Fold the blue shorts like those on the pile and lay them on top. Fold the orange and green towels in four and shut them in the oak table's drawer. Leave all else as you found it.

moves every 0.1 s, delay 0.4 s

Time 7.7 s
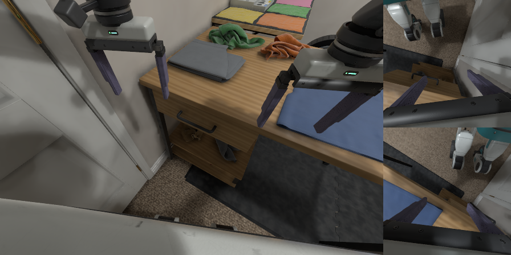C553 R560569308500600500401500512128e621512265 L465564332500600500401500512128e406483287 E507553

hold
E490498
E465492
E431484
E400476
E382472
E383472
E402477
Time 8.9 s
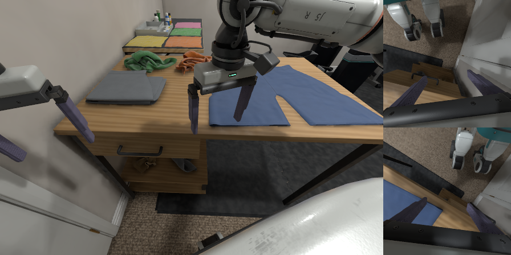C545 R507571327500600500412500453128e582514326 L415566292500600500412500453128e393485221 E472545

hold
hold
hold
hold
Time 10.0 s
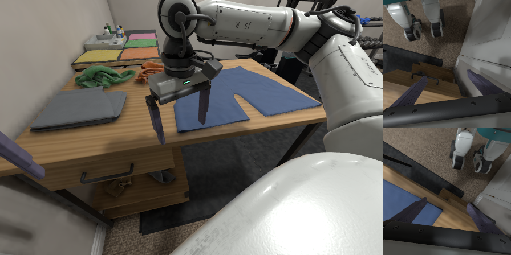C545 R491571326500600500421500439128e564514339 L406566276500600500421500439128e397485203 E462544

E446515
hold
hold
hold
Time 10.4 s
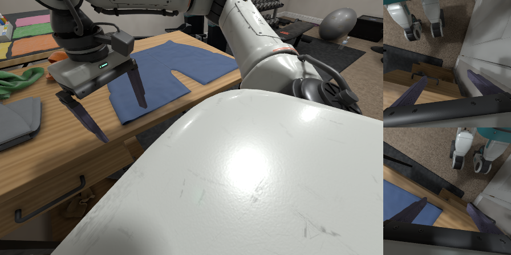C552 R450569315500600500456500410128e511512358 L396564232500600500456500410128e420483162 E436551

hold
hold
hold
hold
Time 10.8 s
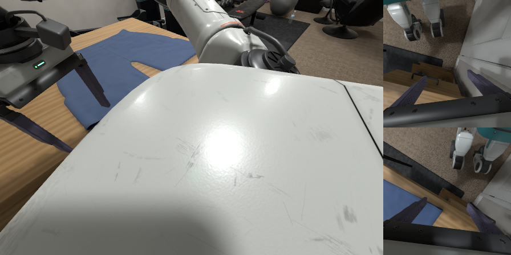C555 R436568305500600500474500404128e488511359 L398563214500600500474500404128e434482149 E426554

B500500496
B500500488
B500500480
L500500501 B500500472
B500500465
R501500501 B500500458
B500500451
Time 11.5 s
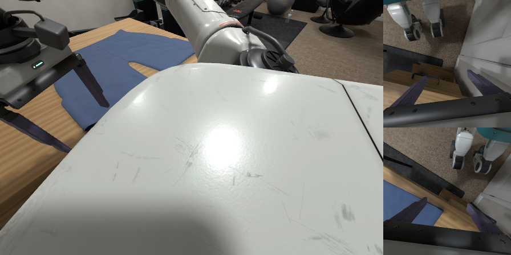C555 R436568305500600500474500403128e488511359 L398563214500600500474500403128e434482150 E425554

B500500445
L500500501 B500500439
B500500434
B500500429
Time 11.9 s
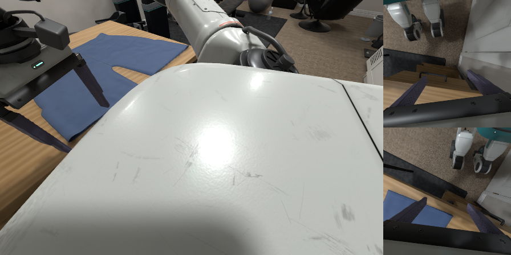C555 R436568305500600500474500403128e487511359 L398563214500600500474500403128e435482150 E425554

B500500426
B500500423
B500500420
B500500418
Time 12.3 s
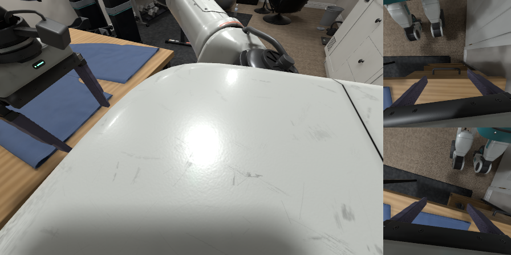C555 R436568305500600500474500403128e488512359 L398564214500600500474500403128e435482150 E425554

B500500417
B500500417
B500500418
B500500419
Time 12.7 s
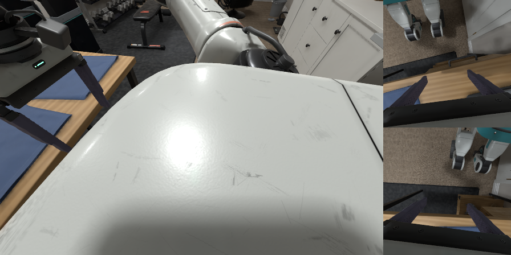C555 R436568305500600500474500403128e492512360 L398564214500600500474500403128e432482152 E425554

B500500421
B500500424
B500500428
B500500432
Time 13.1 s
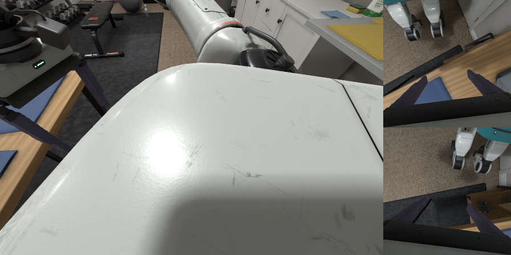C555 R436568305500600500474500403128e488512359 L398563214500600500474500403128e435482150 E425554

B500500436
B500500442
B500500448
B500500455
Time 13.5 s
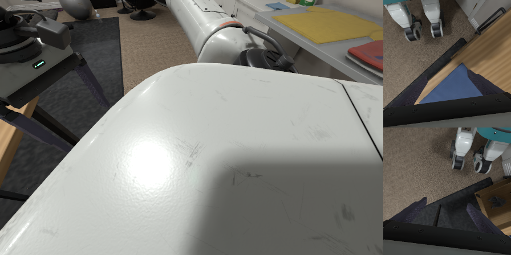C555 R436568305500600500474500403128e488512359 L398563214500600500474500403128e435482150 E425554

B500500461
L500500499 B500500469
B500500476
B500500484
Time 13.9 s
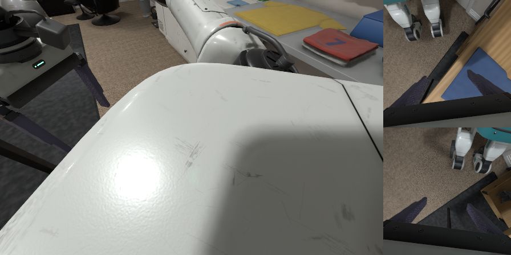C555 R436568305500600500474500403128e490512359 L398563214500600500474500403128e433482151 E425554

R499500499 L500500499 B500500492
hold
hold
hold
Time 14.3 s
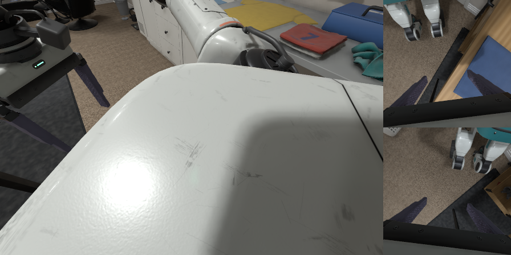C555 R436568305500600500474500403128e488512359 L398563214500600500474500403128e435482150 E425554

hold
hold
R500497500e500497500 L500497500e500497500
R500491500e500491500 L500491500e500491500
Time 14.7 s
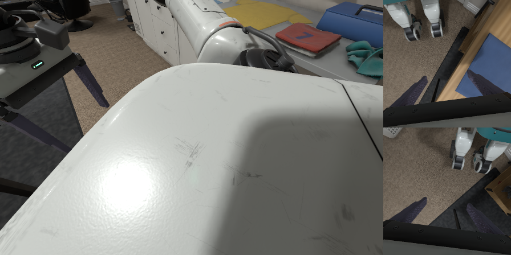C555 R436568305500600500474500403128e487511359 L398563214500600500474500403128e435482149 E425554

R500485500e500485500 L500485500e500485500
R500481500e500481500 L500481500e500481500
R500476500e500478500 L500476500e500479500
R500473500e500477499 L500473500e501478500
R500476500e500479500 L500476500e501479500
R500480500e500480500 L500480500e500480500
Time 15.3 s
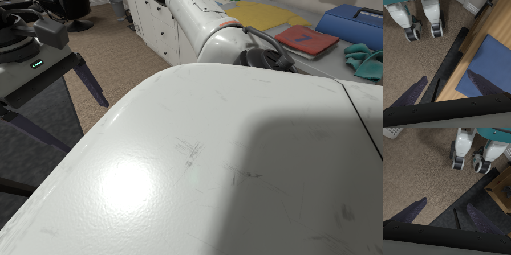C555 R436568305500600500474500403128e487511359 L398563214500600500474500403128e435482149 E425554

R500481500e500480500 L500481500e500480500
R500481500e500480500 L500481500e500480500
R500480500e500480500 L500480500e500480500
R500481500e500480500 L500481500e500480500
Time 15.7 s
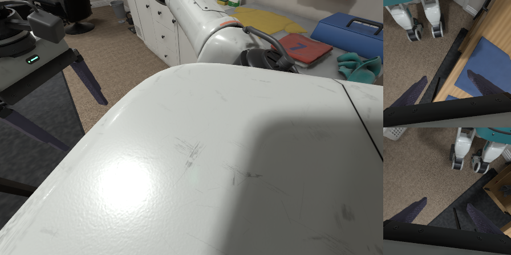C555 R436566305500600500474500403128e487510359 L398561214500600500474500403128e435481149 E425554

R500480500e500480500 L500481500e500480500
R500481500e500480500 L500481500e499480500
R500479500e500479500 L500479500e500479500
R500480500e500479500 L500479500e500479500
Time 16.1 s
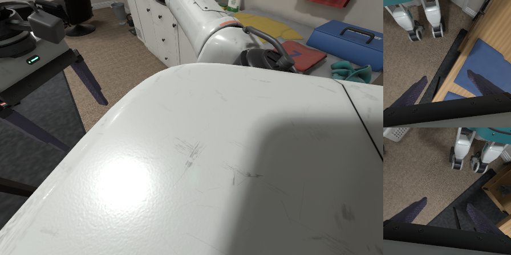C555 R436566305500600500474500403128e487511359 L398562214500600500474500403128e435482149 E425554

R500479500e500479500 L500479500e500479500
R500480500e500480500 L499480500e500479500
R500480500e500480500 L499480500e500480500
R500480500e500480500 L500480500e500480500
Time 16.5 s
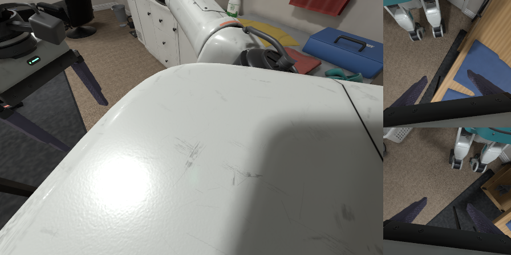C555 R436567305500600500474500403128e487511359 L398562214500600500474500403128e435482149 E425554

R500481500e500480500 L500481500e500480500
R500485500e500482501 L500485500e499481500
R500491500e500487501 L500491500e499486500
hold
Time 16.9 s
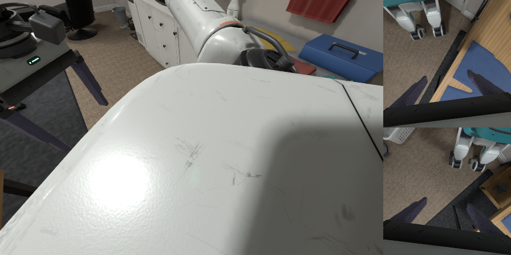C555 R436567305500600500474500403128e487510359 L398562214500600500474500403128e435481149 E425554

hold
hold
hold
hold
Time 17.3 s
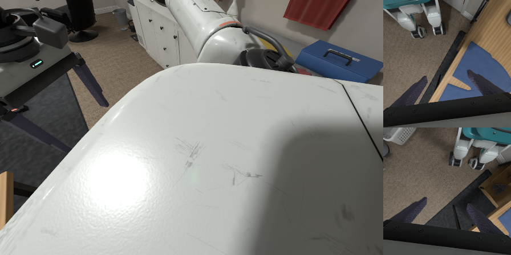C555 R436568305500600500474500403128e487511359 L398563214500600500474500403128e435482149 E425554

E503500
E516501
E539501
E569502
E599503
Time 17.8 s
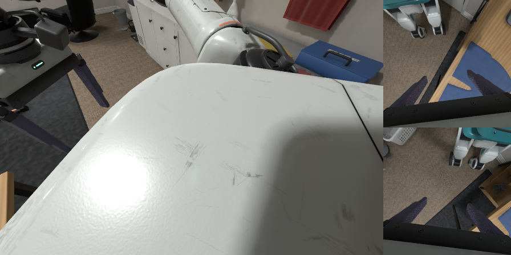C555 R436568305500600500474500403128e487511359 L398564214500600500474500403128e435482149 E425554

E626504
E645505
E658505
E662505
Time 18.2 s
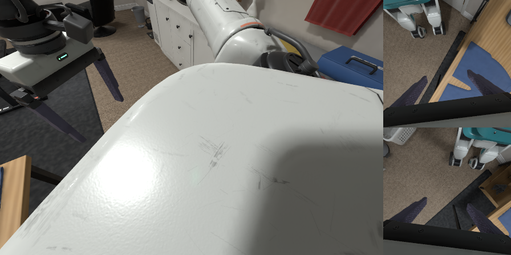C555 R450568316500600500456500410128e511511359 L396563233500600500456500410128e420482163 E436555

E657505
E645505
E624504
E598503
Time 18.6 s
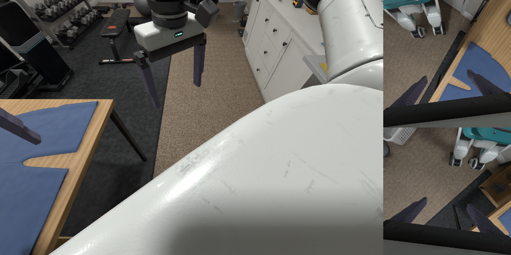C556 R498568330500600500416500445128e573511337 L410563287500600500416500445128e395482214 E467556

E566502
hold
hold
hold
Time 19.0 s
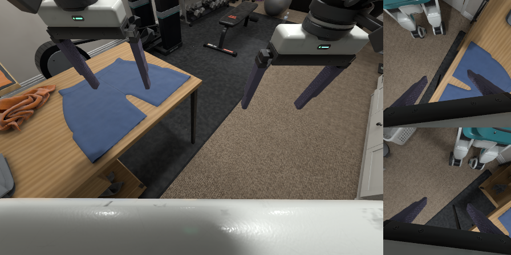C558 R560568309500600500401500512128e621511266 L465563334500600500401500512128e406482288 E507557

hold
hold
hold
hold
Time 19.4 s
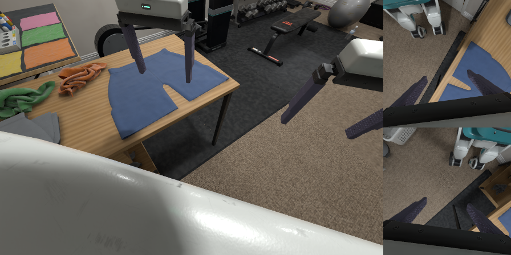C558 R572567298500600500404500529128e624511245 L482563338500600500404500529128e416482303 E517557

R499500500500503500500 L498500500500497500500
R499500501500506500496 L497500501500494500496e495505502
R498500502500510500500 L495500502500491500500e492509504
R498501503500513500493 L493500503500488500493e491510504
R497501504500516500500 L491500503500486500500e490510503
R497501504500517500497 L490501503500484500497e490510503
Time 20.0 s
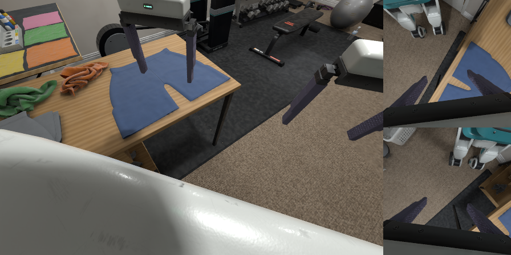C558 R572567298500600500405500532128e624510245 L482563338500600500404500526128e416482304 E517557

R497501504500517500500 L490501503500484500500e491507501
R497501504500517500497 L490500503500484500497e492506500
R497501504500518500500 L491500503500484500500e493504499
R497501504500518500497 L491500503500484500497e493505500
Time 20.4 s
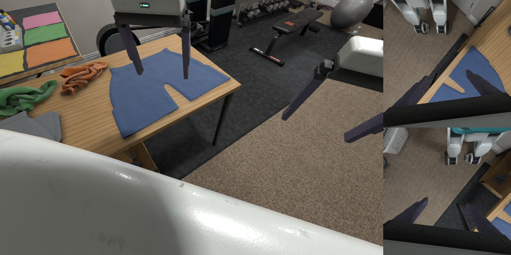C558 R571568299500600500412500548121e624510246 L479563339500600500401500511121e413486305 E517557

R497501503500517500500 L490500503500484500500
R497501503500517500497 L490500503500484500497
R497501504500517500500 L491500503500484500500e494504499
R496501504500517500497 L491500503500484500497e492508501
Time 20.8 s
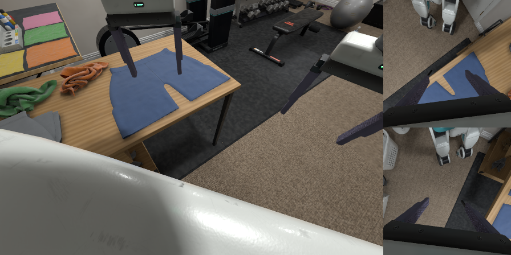C558 R570568300500600500428500570115e622509248 L475563341500600500401500486115e409488305 E517557

R496501504501518500500 L491501502500484500500e493507500
R496501503501518500497 L491501502500484501497
R497502503500517500500 L491500502500484501500
R497501504500517500497 L491500503500484500497
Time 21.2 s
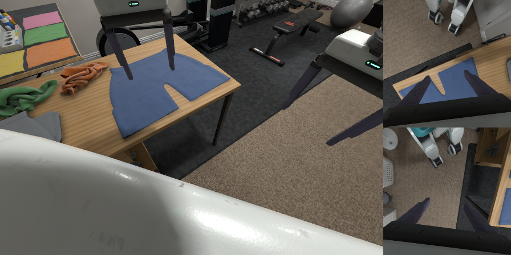C558 R569569302500600499449501586109e621508249 L471563342500600500407500462109e406490304 E517557

R496501504500517500500 L491501503500484500500
R496501504500517500497 L491500502500484500497e493505499
R496502504500518501500 L491500502500484500500e492508500
R496502504500518501497 L491501502500484500497e492509500
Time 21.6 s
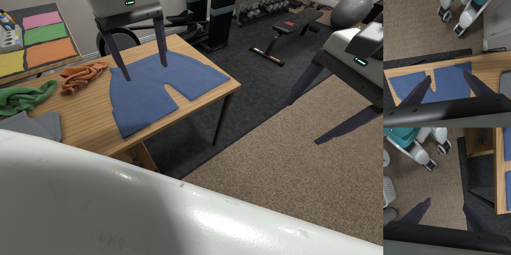C558 R567569304500600500474500596103e620507251 L467563343499600500419500441103e403492304 E517557

R497501503500517500500 L491501502500484500500e493507499
R497501503500517500497 L491500502500484500497
R496502503500517500500 L491500502500484500500
R496502504500517500500e495493503 L492500502500484500500
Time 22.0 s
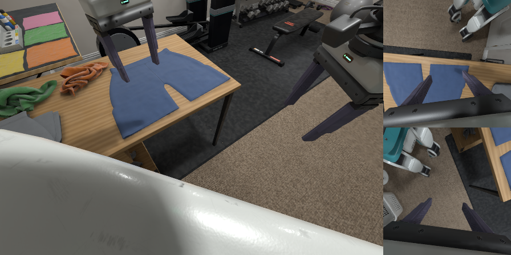C558 R565570305500600500504500600094e618506253 L462563344500600500439500421094e399495303 E517557

R496501504500518500500e495494503 L492500502500484500500
R496501504500518500495e496497504 L491501501501484500495
R495502503500517500500 L491501501501485499500e491506496
R496502503500517500500 L492500502501486498500
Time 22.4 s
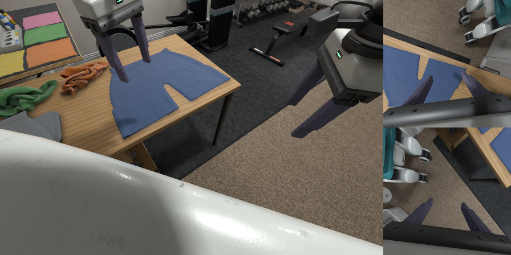C558 R563571307500600500529500596091e617504254 L458563345500600500460500408091e396496302 E517557

R496502503501517500500 L492501502500486498500
R495502503501517500495 L493500502501486499496
R495502503500517500500 L492500502501486499500
R494502503500518500500 L492501502501486499500
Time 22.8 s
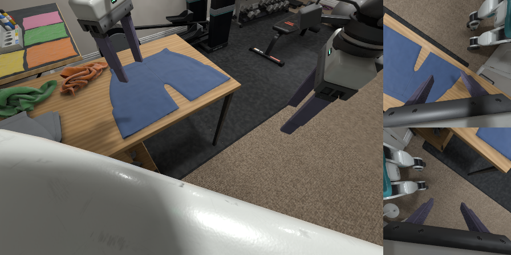C558 R562571308500600499554501584086e615503256 L455564346501600501482501402086e393498300 E517557

R494502503500518500500 L492501501501486498500
R494502503500517500495 L492501501501486498495e491510497
R494502502500517500500 L492501502501486499500e492509497
R494502502500518500500 L492501502500486499500e493506496
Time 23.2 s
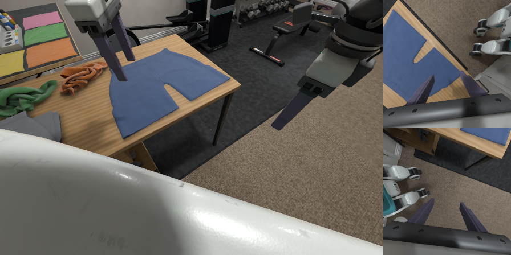C558 R560572310500600500572500570081e614502257 L452564346503600502501502400082e391499298 E517557

R494502502500518500500 L492500501501486498500
R493502502500517500495 L492500502501486498496
R493502502500517500500e494494503 L492501502501486499500
R493503503500517500500 L492501502501486499500e494510498
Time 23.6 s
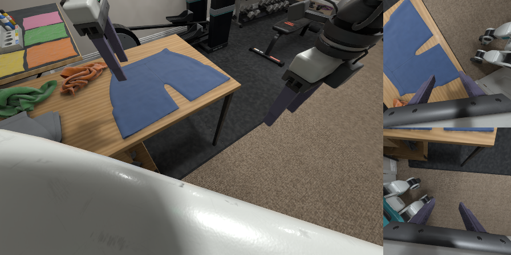C558 R557573311500600500588500548076e612501259 L448564347504600505523504403077e387502297 E517557

R493503502500517500500 L492501501501486499500
R493502501500518500495 L492501501500486498496
R493502502500518500500 L493501501501486498500
R493503502500517500500 L492501501501486499497
